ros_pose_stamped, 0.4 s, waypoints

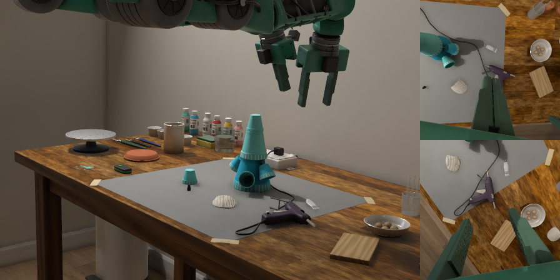R 687 -101 305, 9 21 -97, 95 -31 2, 58. L 726 28 312, 31 -10 -95, -22 -98 3, 0. Camera -469 -1081 529, 63 74 -21, 77 -64 3
right_pose: {position: {x: 0.6871, y: -0.1010, z: 0.3050}, orientation: {x: -0.802, y: -0.586, z: -0.099, w: 0.061}}
right_gripper: {position: 0.0578}
left_pose: {position: {x: 0.7262, y: 0.0281, z: 0.3124}, orientation: {x: 0.981, y: -0.107, z: 0.159, w: 0.032}}
left_gripper: {position: 0.0000}

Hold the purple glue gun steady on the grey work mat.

right_pose: {position: {x: 0.6869, y: -0.1011, z: 0.1993}, orientation: {x: -0.802, y: -0.585, z: -0.099, w: 0.061}}
left_pose: {position: {x: 0.7262, y: 0.0281, z: 0.2069}, orientation: {x: 0.981, y: -0.107, z: 0.159, w: 0.032}}
left_gripper: {position: 0.0002}
